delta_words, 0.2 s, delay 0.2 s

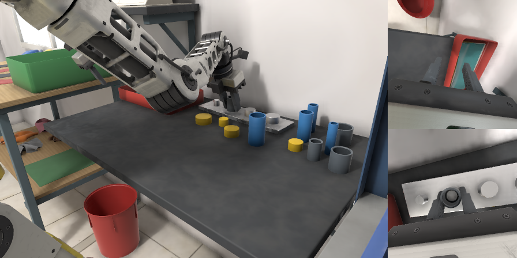R 104 305 851, 27 93 27, 71 0 -70, 31. L -302 229 984, 33 88 34, 62 -47 63, 45. Base. Camera 335, -2 41 91, 100 4 0

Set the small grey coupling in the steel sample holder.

R right 0 open 13 L right 0 B500500500
